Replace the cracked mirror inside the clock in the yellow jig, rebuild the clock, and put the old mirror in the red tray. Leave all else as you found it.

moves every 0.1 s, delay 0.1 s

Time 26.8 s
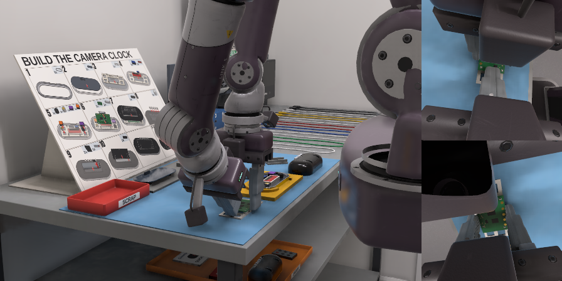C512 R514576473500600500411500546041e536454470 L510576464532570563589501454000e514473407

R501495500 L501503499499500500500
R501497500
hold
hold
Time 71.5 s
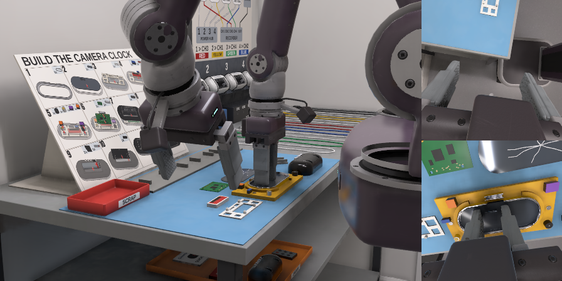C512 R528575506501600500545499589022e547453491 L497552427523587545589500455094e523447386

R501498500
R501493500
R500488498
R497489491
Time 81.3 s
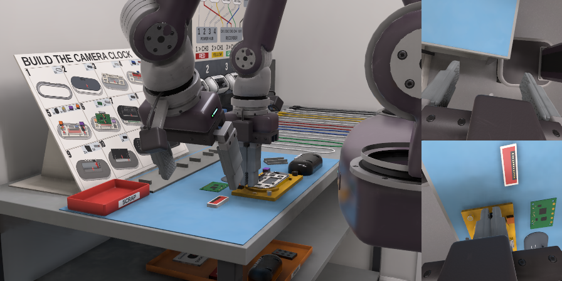C512 R519571491501600500411501545005e544451480 L497552427523587545589500455094e523447386

R516498537502501490500
R517500537502500490500
R514500532503500491500
R509501521503500494500
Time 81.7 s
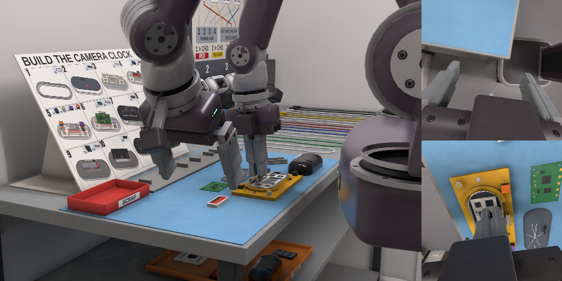C512 R525570504513599500412512546005e544452488 L497552427523587545589500455094e523447386

R505503511502500496500
R503502504
hold
hold
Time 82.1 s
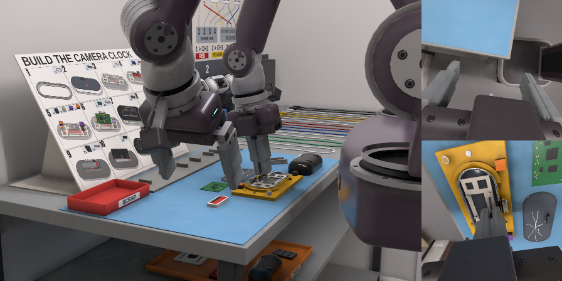C512 R528571510520598502413517546005e543454491 L497552427523587545589500455094e523447386

hold
R501502499
R501504499
R501503499
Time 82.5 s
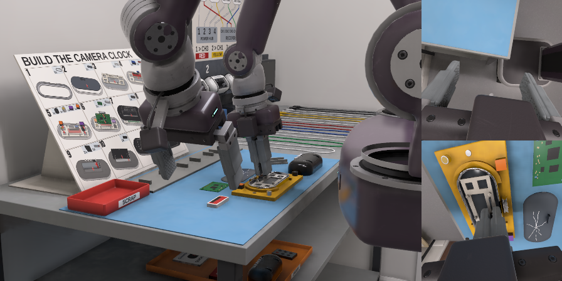C512 R528572510520598503413517546005e543455491 L497552427523587545589500455094e523447386

R500502499
hold
R499500499
R499500499500500502500
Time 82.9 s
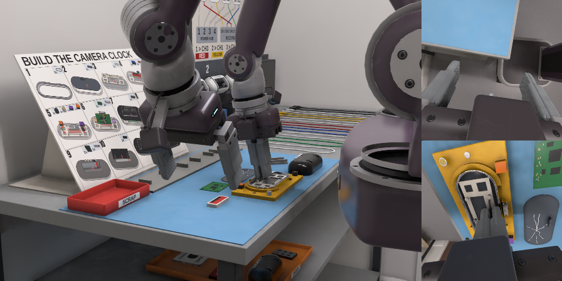C512 R528573510520598503413517546005e542456491 L497552427523587545589500455094e523447386

R500500499500500505500
R501500499498499512500
R502500500497499517500
R503499501498500513500
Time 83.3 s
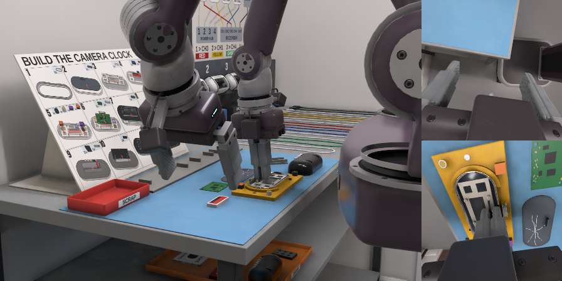C512 R527574510508600501411507545005e544454492 L497552427523587545589500454094e523447386

hold
hold
hold
R500499500500500500515
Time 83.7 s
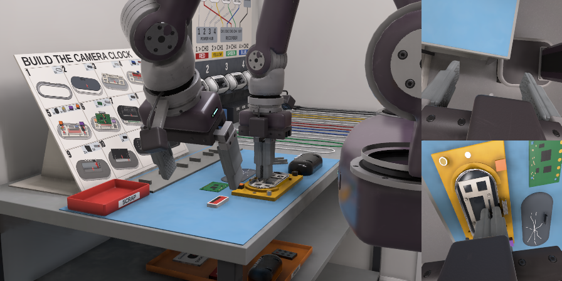C512 R528574510500600500411500545005e548453493 L497552427523587545589500455094e523447386

R501499500500500500505
R501496499
R501490499
R498488496500505500500
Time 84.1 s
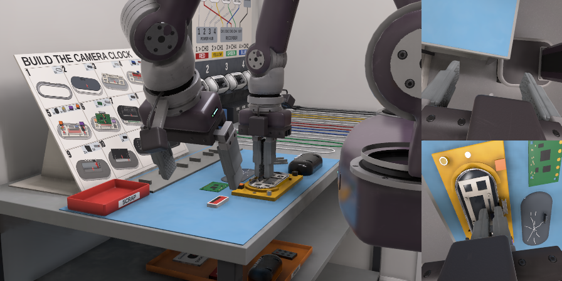C512 R528573510501600500411501545009e548452493 L497552427523587545589500455094e523447386

R495490492500512499500
R491494485499521497540
R485497479499531496540
R482499474499538495535
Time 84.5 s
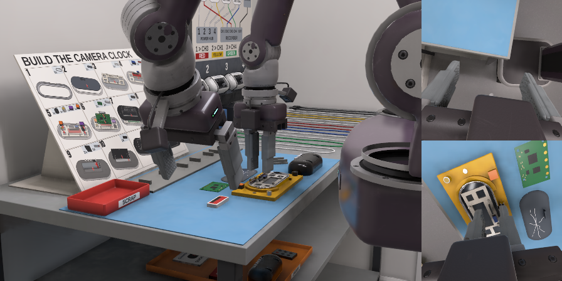C512 R525569506503600499424503564039e548450489 L497552427523587545589500455094e523447386

R481500471499541494500
R481499471500542494500
R481499470501542494500
R481500470502543493500
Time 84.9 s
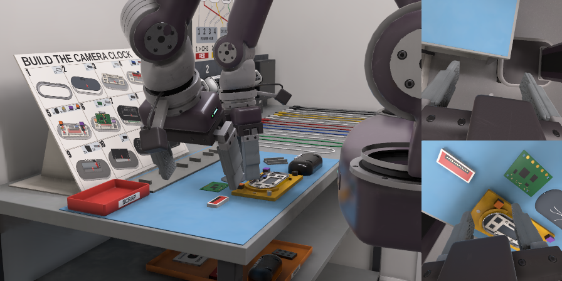C512 R516569494510599496474507596059e541452484 L497552427523587544589500455094e523447386

R480500471502542493500
R483500474502537494500
R486500479502530495500
R491502485502521496500
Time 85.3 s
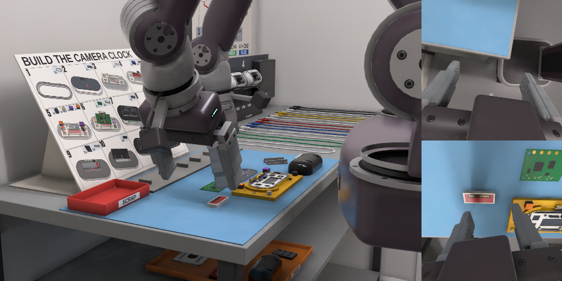C512 R508569483517598492531502595059e534455478 L497552427523587545589500455094e523447386

R496507492501512498500
R498507497
R500504499
hold
